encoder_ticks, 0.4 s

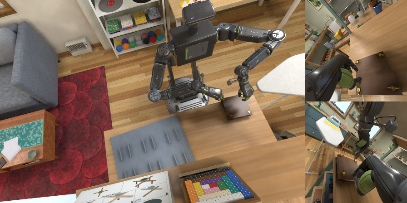R joints 57 32 -74 123 33 -47 36, 407 72 968, 22 36 -91, 49 77 42, 0, tips 21 44 80, 18 47 124, 6 44 74, -10 40 67, -22 38 60. L joints 102 52 -109 124 53 -77 92, 469 207 982, 1 0 -100, -97 -23 -1, 11, tips 15 -28 125, 15 -65 125, 6 -43 74, -10 -40 66, -21 -39 59. Torso joints 440. Base. Camera 861 -390 2226, -42 -1 -91, 28 95 -14
2694,2413,1202,3444,2419,1511,2460,0,21,44,80,18,47,124,6,44,74,-10,40,67,-22,38,60,3211,2644,810,3459,2648,1173,3092,11,15,-28,125,15,-65,125,6,-43,74,-10,-40,66,-21,-39,59,440,0,0,2048

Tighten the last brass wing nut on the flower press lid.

2694,2412,1202,3444,2418,1510,2461,0,21,44,80,18,47,125,6,44,74,-10,40,66,-22,38,60,3163,2585,816,3449,2682,956,3428,11,14,-28,124,15,-65,125,6,-43,74,-10,-40,65,-21,-39,59,441,0,0,2048
